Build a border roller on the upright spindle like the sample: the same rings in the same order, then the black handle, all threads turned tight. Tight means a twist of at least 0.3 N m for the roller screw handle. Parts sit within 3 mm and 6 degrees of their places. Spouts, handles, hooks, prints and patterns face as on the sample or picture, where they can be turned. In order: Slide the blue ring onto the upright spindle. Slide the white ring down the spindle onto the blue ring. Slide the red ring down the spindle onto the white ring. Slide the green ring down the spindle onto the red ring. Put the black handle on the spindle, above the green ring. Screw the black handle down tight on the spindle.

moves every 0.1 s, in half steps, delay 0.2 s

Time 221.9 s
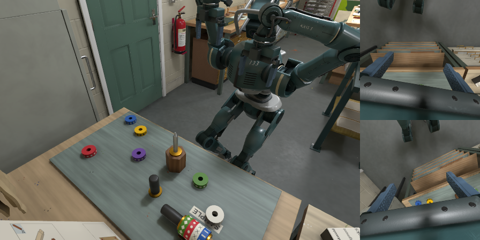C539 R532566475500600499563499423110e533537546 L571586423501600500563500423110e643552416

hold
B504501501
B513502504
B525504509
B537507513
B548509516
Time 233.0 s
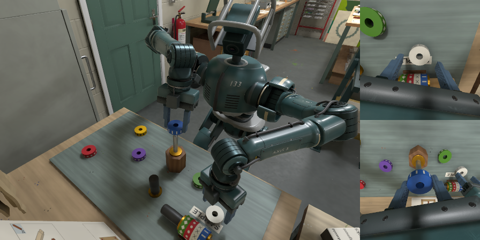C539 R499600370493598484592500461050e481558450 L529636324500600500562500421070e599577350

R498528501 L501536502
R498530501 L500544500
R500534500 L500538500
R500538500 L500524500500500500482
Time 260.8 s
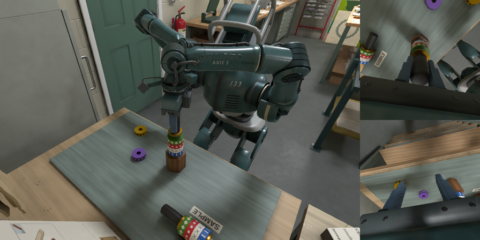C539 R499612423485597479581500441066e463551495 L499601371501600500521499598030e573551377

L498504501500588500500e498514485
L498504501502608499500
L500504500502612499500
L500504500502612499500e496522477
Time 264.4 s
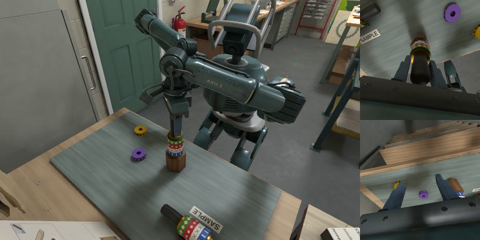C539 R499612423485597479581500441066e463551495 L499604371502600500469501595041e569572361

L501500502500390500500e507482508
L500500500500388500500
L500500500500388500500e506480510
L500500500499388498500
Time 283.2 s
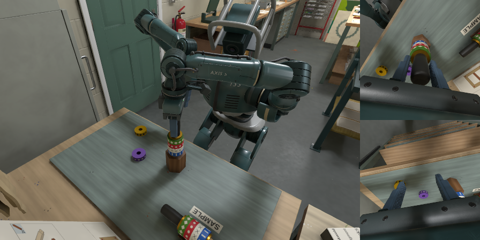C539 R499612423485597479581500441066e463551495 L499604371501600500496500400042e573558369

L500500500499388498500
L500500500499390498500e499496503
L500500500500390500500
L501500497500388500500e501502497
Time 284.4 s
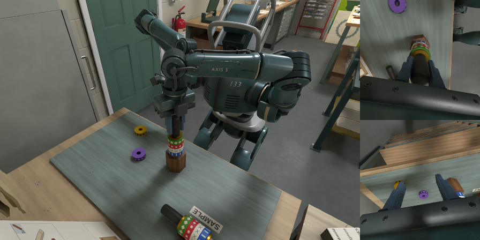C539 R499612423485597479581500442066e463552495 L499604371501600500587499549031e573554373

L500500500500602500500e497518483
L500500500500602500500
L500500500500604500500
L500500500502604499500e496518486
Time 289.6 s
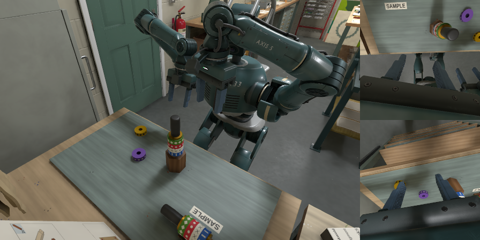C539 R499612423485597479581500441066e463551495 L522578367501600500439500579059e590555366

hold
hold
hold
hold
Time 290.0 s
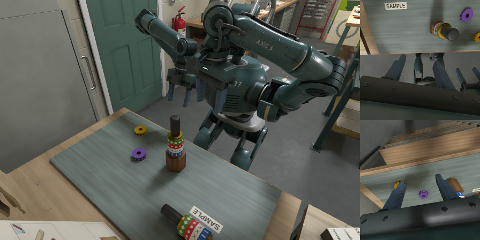C539 R499612423485597479581500441066e463551495 L522578367501600500439500579059e590555366

done
